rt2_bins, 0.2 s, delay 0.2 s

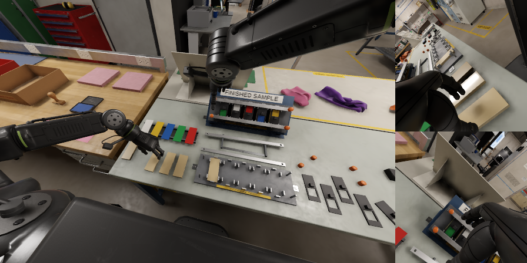R 507 42 1136, 0 0 -100, 100 0 0, 81, tips 13 -10 103, 18 89 104, 3 90 105, -11 90 102, -24 88 86. L 345 261 928, 0 0 -100, 3 100 0, 49, tips 12 -8 105, 20 -70 105, 5 -70 105, -9 -34 56, -18 -33 50. Base. Camera 126 19 1427, 60 14 -79, 22 -97 0

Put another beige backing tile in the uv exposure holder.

0 128 128 128 128 128 128 0 128 128 128 128 128 128 128 128 128 128 128 128 128 128 128 125 128 116 128 128 126 101 128 128 128 128 128 128 128 128 128 128 128 128 128 128 128 128 128 128
